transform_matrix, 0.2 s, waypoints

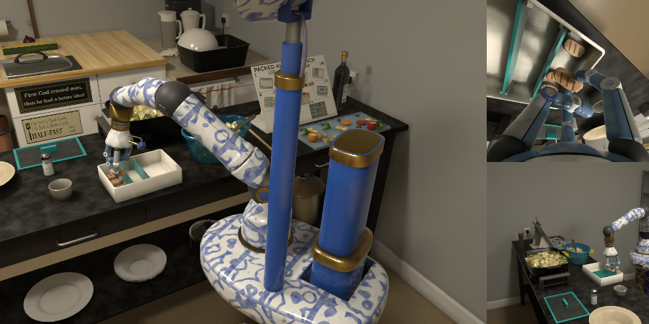R 632 42 919, 6 16 -98, 35 92 17, 33, tips 0 29 103, 20 11 148, -19 10 148. Base. Camera -441 857 1690, 49 -72 -50, -82 -57 2
matrix: -0.936 0.348 0.057 0.632 0.353 0.921 0.165 0.042 0.004 0.175 -0.985 0.919; gripper: 0.033; thumb: 0.000 0.029 0.103; index: 0.020 0.011 0.148; middle: -0.019 0.010 0.148
base: 0.000 0.000 0.000

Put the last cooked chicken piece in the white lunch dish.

matrix: -0.936 0.348 0.057 0.632 0.353 0.921 0.165 0.043 0.004 0.175 -0.985 0.898; gripper: 0.019; index: 0.017 0.011 0.147; middle: -0.016 0.010 0.147
